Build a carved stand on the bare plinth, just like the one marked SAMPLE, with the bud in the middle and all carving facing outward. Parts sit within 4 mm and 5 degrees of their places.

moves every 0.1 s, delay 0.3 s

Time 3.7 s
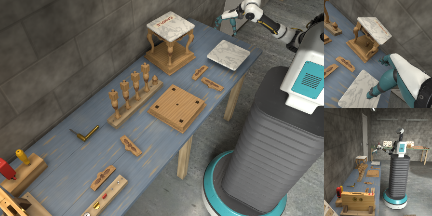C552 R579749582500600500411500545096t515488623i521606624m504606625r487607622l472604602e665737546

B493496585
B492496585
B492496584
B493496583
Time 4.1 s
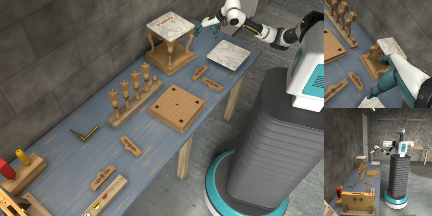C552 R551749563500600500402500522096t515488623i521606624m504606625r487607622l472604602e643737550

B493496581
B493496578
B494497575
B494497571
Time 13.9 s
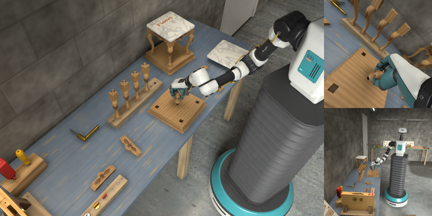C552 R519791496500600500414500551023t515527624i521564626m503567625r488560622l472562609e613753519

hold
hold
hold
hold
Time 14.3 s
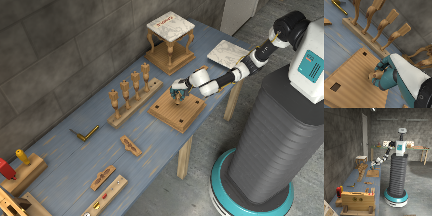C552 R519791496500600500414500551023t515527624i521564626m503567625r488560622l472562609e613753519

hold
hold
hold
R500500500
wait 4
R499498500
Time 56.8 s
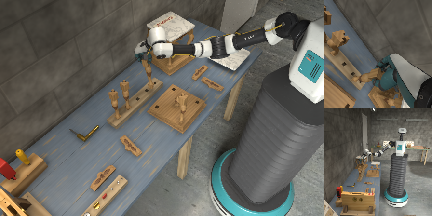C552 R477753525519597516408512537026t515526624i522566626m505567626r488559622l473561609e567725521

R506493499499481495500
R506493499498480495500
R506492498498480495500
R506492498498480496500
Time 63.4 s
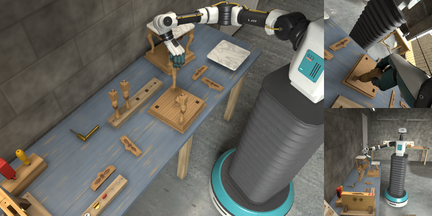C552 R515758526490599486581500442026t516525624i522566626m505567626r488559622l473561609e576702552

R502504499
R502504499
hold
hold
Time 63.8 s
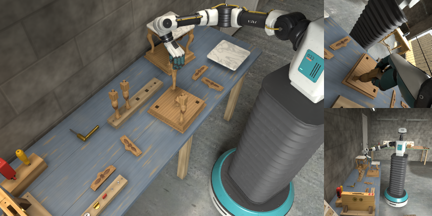C552 R515761526490599486581500442026t516525624i522566626m505567626r488559622l473561609e576704551

hold
hold
R501498499
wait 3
Rt503520494i499487496m500493497
Rt500503500i500498500m500499500
Rt500498500i500502500m500502500r500502500l500502500
Rt500497500i500504500m500504500r500504500l500504500
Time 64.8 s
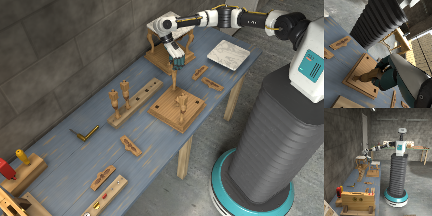C552 R515761526490599486581500442026t516525624i522566626m505567626r488559622l473561609e576704551

Rt500494499i500508499m500508499r500512500l500512500
Rt500489500i499513499m500512500r500515500l501514500
Rt499492500i499509499m500508500l500513500
Rt499496500i499504500r500510500l500509500
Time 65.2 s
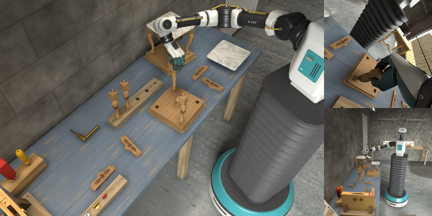C552 R515761526490599486581500442035t516521625i522571626m505571625r488564622l473566609e576704551

hold
Rt500501500i500499500
R501493499
R501480500499501501500
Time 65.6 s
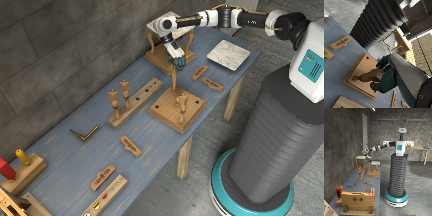C552 R515761526490599486581500442050t515514624i521580625m505579625r488577622l473580610e576704551

R498469499499503501500
R491470497501509500500
R482476493502515500500l500501500
R477484491502518500500
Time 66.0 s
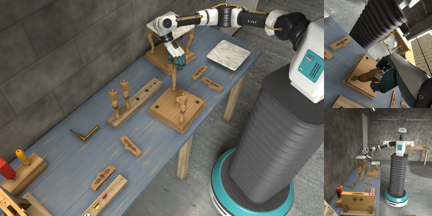C552 R515757526489598486581500441049t515515624i521579625m505579625r487580622l473581610e576699553

R475488489501519500500t500499500i500501500
R476489487501520499500
R476487486501520499500l500501500
R477485485500520498500
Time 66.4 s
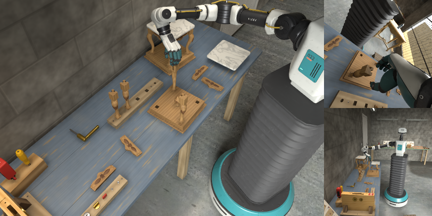C552 R507748524487599490567501426049t515515624i521579625m505579625r488580622l473581610e572701549

R477483483499520497500m499501500r500501500
R477482481499519497500
R478481480499519497500t500499500i500501500
R478480478498519496500
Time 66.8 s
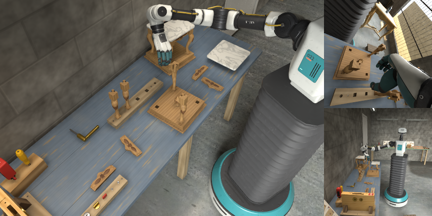C552 R497743518488599494543500410050t515514624i521580625m505579625r488580622l473582610e567704541

R479482477498519496500r500501500l500501500
R479489476499519496500
R479498476500520496500m500501500
R479507475501520497500
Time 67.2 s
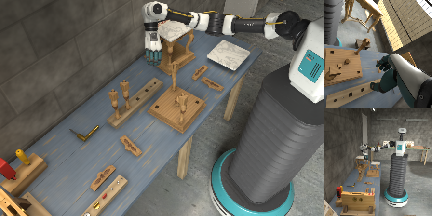C552 R487736510493600494517496402052t515513625i521580625m504580625r487580622l473582610e560705531

R479512474501520497500
R480513473501519498500
R480513472502519498500t500499500i500501500
R480512470502520499500
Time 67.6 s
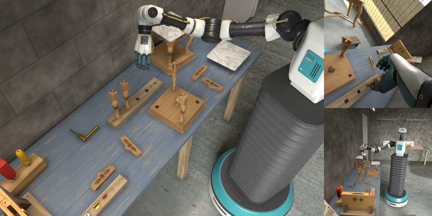C552 R478737500497600496489496401052t515513625i521580625m504581625r487581622l473583610e556707520

R480510467501520499500
R480508466501519500500
R482507468501517501500
R486505473501514501500
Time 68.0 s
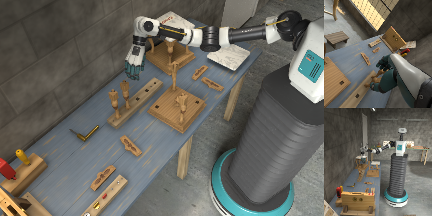C552 R469743488500600498461498408053t515513625i521581625m504581625r487581622l473583610e554710508

R491503480501511501500
R496500490
hold
hold
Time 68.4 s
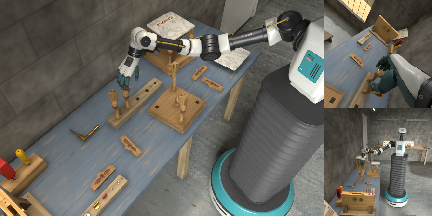C552 R462746476501600499442499419053t515512625i521581625m504581625r487581622l473583610e552710498

R503498500
hold
hold
B505496500
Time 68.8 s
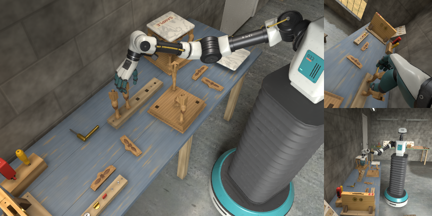C552 R461746475500600499439499421053t515512625i521581625m504581625r487581622l473583610e552710497

B514489500
B524482499
B531478499
B532477500
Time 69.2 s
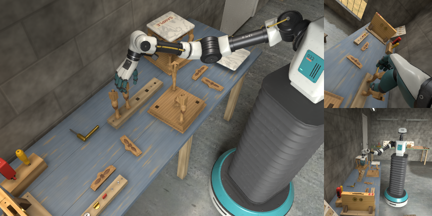C552 R460746475499600499439499421053t515512625i521581625m504581625r487581622l473583610e549710497

B527479500
B518486500
hold
hold
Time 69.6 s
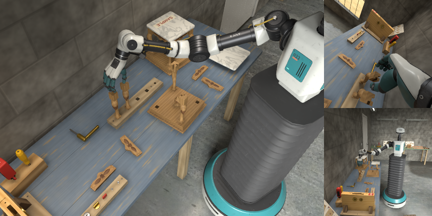C552 R442747476500600499439499421053t515512625i521581625m504581625r487581622l473583610e533710499

hold
hold
hold
hold
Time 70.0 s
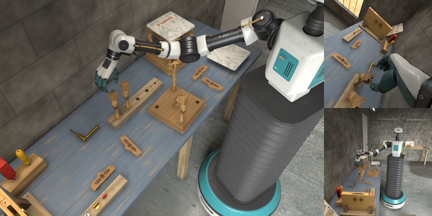C552 R440746476500600499439499421053t515512625i521581625m504581625r487581622l473583610e532712500

hold
hold
hold
hold
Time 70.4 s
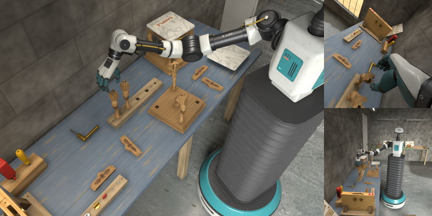C552 R439747476500600499439499421053t515512625i521581625m504581625r487581622l473583610e531710499

hold
hold
hold
hold
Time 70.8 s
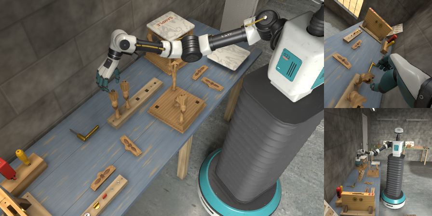C552 R440746476500600499439499421053t515512625i521581625m504581625r487581622l473583610e531711499

hold
R503497500
hold
hold
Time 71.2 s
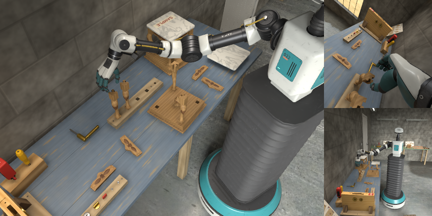C552 R440747476500600499439499421053t515512625i521581625m504581625r487581622l473583610e531710499

hold
R502509500
R502520500
R502528500501500500500
R501527499t500502500i500499500m500499500r500499500l500499500
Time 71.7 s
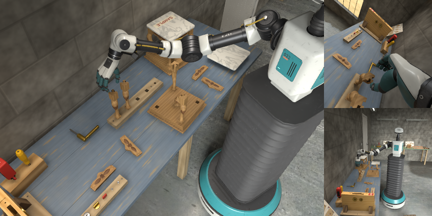C552 R440747477500600499439499421053t515512625i521581625m504581625r487581622l473583610e531711499

R502526499t500501500
R502524500l500499500
R502523500t500505500i500497500m500498500
R502519500t500501500i500499500m500499500
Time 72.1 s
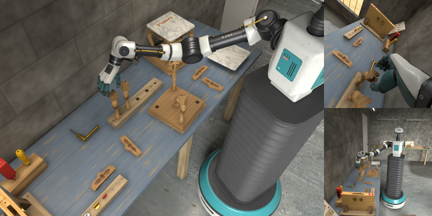C552 R439758476500600500439500421052t515513625i521581625m504581625r487581622l473583610e532712497

R503510499
hold
R503498500
Rt500505500i500495500m500495500r500495500l500497500
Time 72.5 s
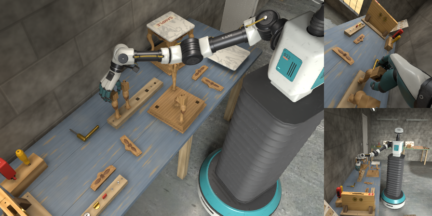C552 R439768477500600500439500421048t515516625i521579625m504579625r487580622l473582610e532712495

hold
Ri500495500m500495500r500494500l500497500
Rt500504500i500495500m500495500r500494500l500497500
Rt500504500i500495500m500495500r500494500
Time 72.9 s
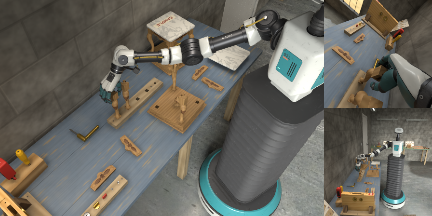C552 R440768477500600500439500421045t515517625i521577625m504577625r487578622l473581610e532712495

Rt500504500i500495500m500495500r500494500l500497500
Rt500504500i500495500m500495500r500494500l500497500
Rt500505500i500495500m500495500r500494500l500497500
Rt500500499i500495500m500499500r500494500l500497500
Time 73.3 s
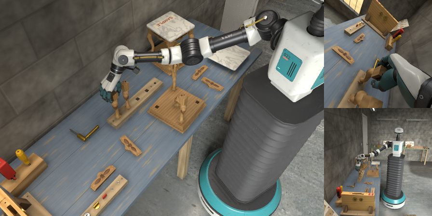C552 R439768477500600500439500421033t515522625i521571625m504570625r488570622l473577610e532712495

Rt501512497i500495498m500497498l500490500
Rt502525493i500490497m501494498
Rt503534488i499485495m501491497
Rt503531489
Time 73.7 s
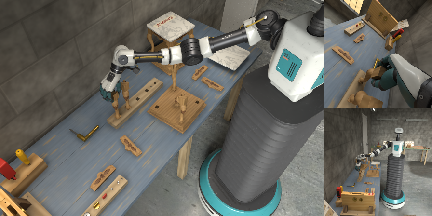C552 R439768477500600500439500421029t515522625i521567626m504567626r488563622l472573610e532712495

Rt503530489i499481494m500488496l500498500
hold
hold
hold
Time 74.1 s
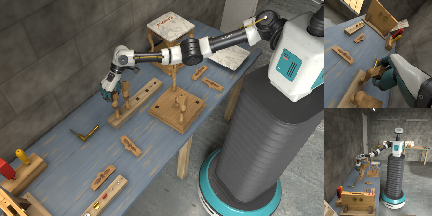C552 R439768477500600500439500421026t516527624i521568625m504568626r488562622l472565610e532712496

R502484499
R502470499
R505463498501505499500
R508465495502510498500
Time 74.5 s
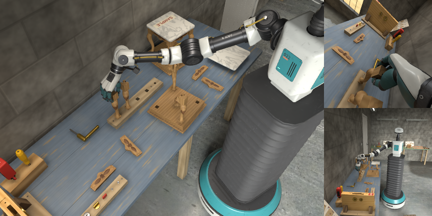C552 R439765477500600500439500421026t516527624i521568625m504568626r488562622l472563610e532712496

R510470493503515498500
R510474492503518499500
R512476491502519500500
R513475492500520501500
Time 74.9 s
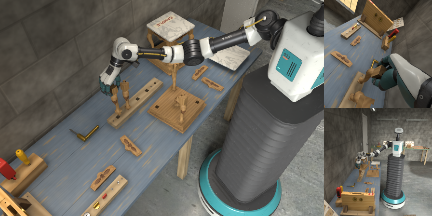C552 R441753475502600502430503429026t516527624i521568625m504568626r488562622l472563610e534717498

R514475493499519502500
R515477494498519502500
R518481495497519502500
R520486498497519502500
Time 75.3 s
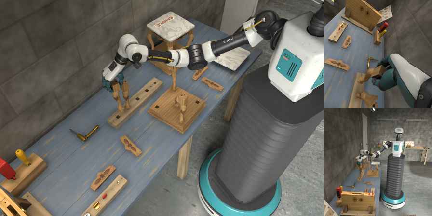C552 R446744472501600503413502451026t516527624i521568625m504568626r488562622l472563610e539723498

R523498504499519500500
R526510510501519497500
R529518514501519496500
R530519516501519496500t501530489
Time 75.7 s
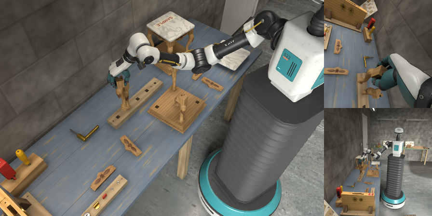C552 R453739472499600499403499476026t516527624i521568625m504568626r488562622l472563610e544730499

R530518517501519497500
R530516517501519497500
R531515517501520498500
R532513517501520499500
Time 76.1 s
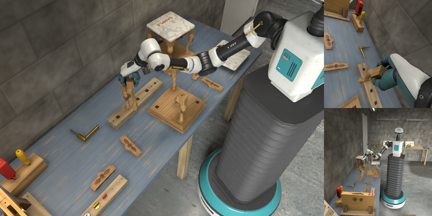C552 R465747478504600500400504504026t515527624i521568625m504568626r488562622l472563610e552738504

R532512517501519501500
R532510517501519501500
R531508517501519502500
R529506516501517502500
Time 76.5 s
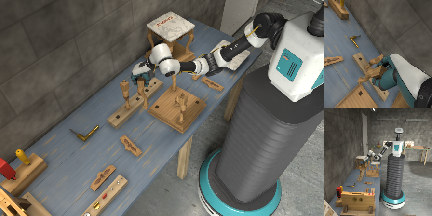C552 R477754486504600500405504531026t514527624i521568625m504568626r488562622l472563610e562744509

R525504513501514502500
R519502510501511502500
R511501505500507501500
Rt504529489m501487495
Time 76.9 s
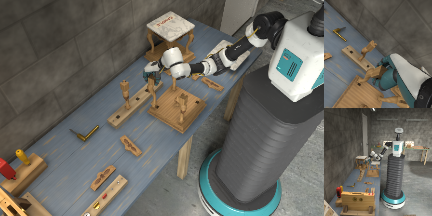C552 R489757493501600500415501553026t514527624i521568625m504568626r488562622l472563610e570747515

hold
R500498499
hold
hold
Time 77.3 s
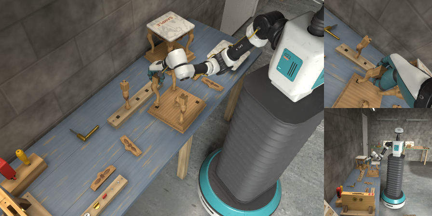C552 R491758494500600499419500559026t515527624i521568625m504568626r488562622l472563610e572748516

hold
R500499499
hold
hold
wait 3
